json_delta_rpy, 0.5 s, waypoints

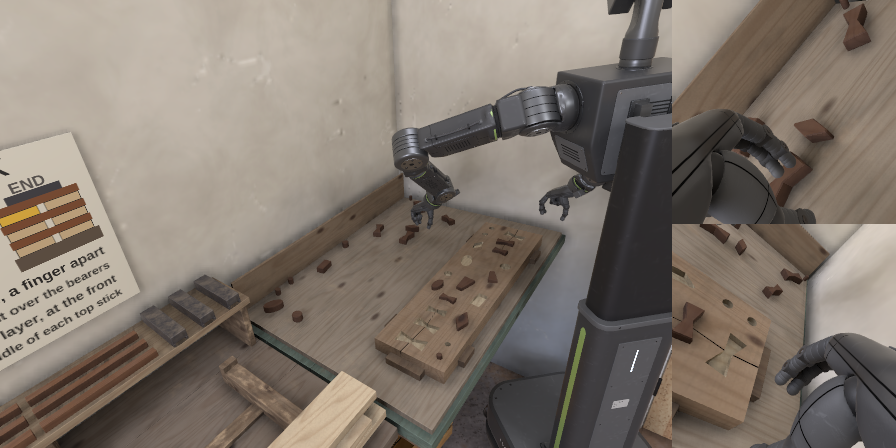R 269 -9 155, 4 2 -100, 86 50 4, 50, tips 13 8 104, 20 70 105, 5 71 106, -9 34 56, -18 33 50. L 434 377 95, 1 0 -100, -86 -52 -1, 35, tips 13 -16 105, 19 -63 106, 5 -64 105, -9 -34 56, -18 -33 50. Base. Camera -843 743 837, 88 -3 -47, -10 -99 -11

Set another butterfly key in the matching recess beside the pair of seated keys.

{"right": {"position": {"x": 0.1, "y": 0.0, "z": -0.4}, "thumb": {"thumb_x": -0.2, "thumb_y": 0.5, "thumb_z": 0.5}, "index": {"index_x": 0.0, "index_y": 0.2, "index_z": 0.0}, "middle": {"middle_x": 0.0, "middle_y": 0.1, "middle_z": 0.0}, "ring": {"ring_x": 0.0, "ring_y": 0.0, "ring_z": 0.1}, "little": {"little_x": 0.2, "little_y": 0.0, "little_z": 0.1}}, "left": {"position": {"x": 28.6, "y": 59.5, "z": -31.7}, "rotation": {"roll": -0.3, "pitch": 0.3, "yaw": 16.2}, "thumb": {"thumb_x": 0.1, "thumb_y": 0.3, "thumb_z": 0.0}, "index": {"index_x": 0.0, "index_y": 0.8, "index_z": -0.8}, "middle": {"middle_x": 0.0, "middle_y": -0.2, "middle_z": 0.0}, "ring": {"ring_x": -0.1, "ring_y": -0.3, "ring_z": -0.3}, "little": {"little_x": 0.0, "little_y": 0.3, "little_z": -0.1}}}
